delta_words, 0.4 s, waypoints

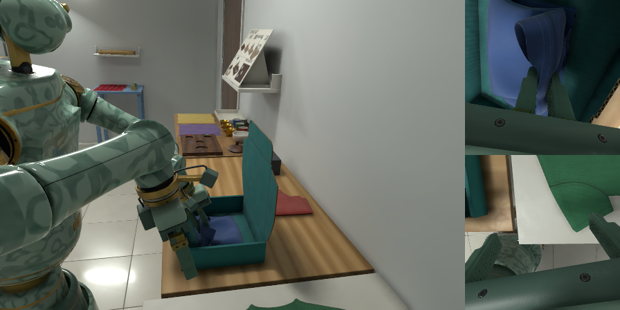R -78 372 457, 23 97 9, 37 0 -93, 110. L -63 518 736, 41 91 9, -89 42 -16, 13. Base. Camera 572, 2 37 93, 100 -4 0

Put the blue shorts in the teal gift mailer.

R right 0 L left 2 down 9 near 1 ccw 1 close 6 B500500500
